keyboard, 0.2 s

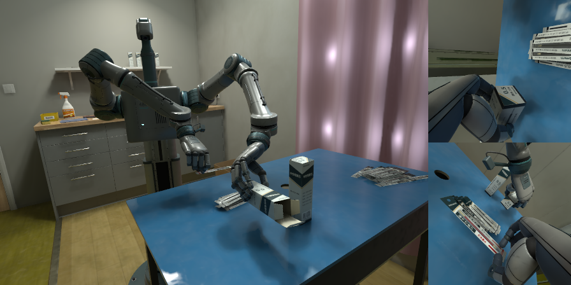R -64 287 755, -2 99 -12, 55 -8 -83, 0, tips 18 33 104, 18 62 105, 7 32 73, -8 29 66, -17 31 59. L 86 275 562, 24 74 -63, 94 -2 33, 38, tips 16 -18 122, 21 -71 123, 4 -70 123, -13 -70 119, -28 -68 108. Camera 357, -1 23 97, 100 6 0

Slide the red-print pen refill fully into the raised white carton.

R> a3 r9 s4 k2 q1 j1 L> a5 r2 w3 k2 e1 l1 x15
